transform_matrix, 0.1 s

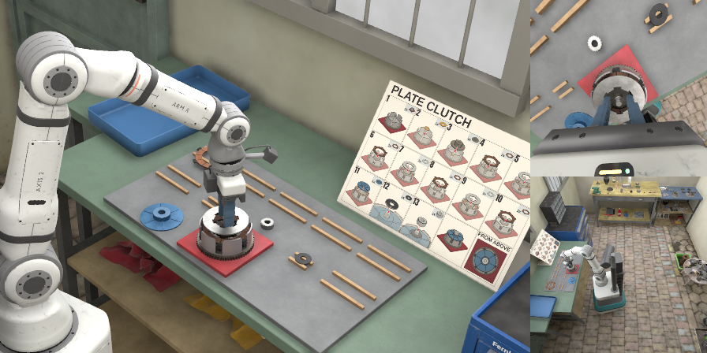R 406 -224 93, 1 0 -100, -70 -72 0, 29. Base. Camera -766 -903 1176, 72 37 -59, 48 -87 5
matrix: 0.719 -0.695 0.006 0.406 -0.695 -0.719 -0.002 -0.224 0.006 -0.003 -1.000 0.093; gripper: 0.029
base: 0.000 0.000 0.000

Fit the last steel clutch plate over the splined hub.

matrix: 0.725 -0.689 0.006 0.406 -0.689 -0.725 -0.002 -0.224 0.006 -0.003 -1.000 0.087; gripper: 0.031
